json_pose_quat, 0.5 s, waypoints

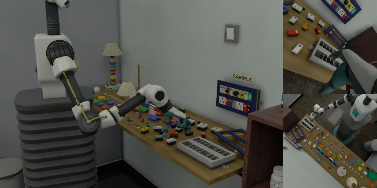R 494 -374 125, 0 -7 -100, 99 14 -1, 96, tips 15 -12 123, 24 105 124, 6 106 125, -10 40 67, -22 39 60. Base. Camera -27 -1608 682, 27 93 -27, 96 -28 -1
{"arm": {"position": [0.494, -0.374, 0.125], "rotation": [0.025, 0.657, 0.753, -0.028], "gripper": 0.096, "thumb": [0.015, -0.012, 0.123], "index": [0.024, 0.105, 0.124], "middle": [0.006, 0.106, 0.125], "ring": [-0.010, 0.040, 0.067], "little": [-0.022, 0.039, 0.060]}, "base": [0.000, 0.000, 0.000]}

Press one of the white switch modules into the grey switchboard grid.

{"arm": {"position": [0.524, -0.242, 0.168], "rotation": [0.000, 0.619, 0.785, -0.002], "index": [0.023, 0.106, 0.124], "little": [-0.021, 0.039, 0.060]}}
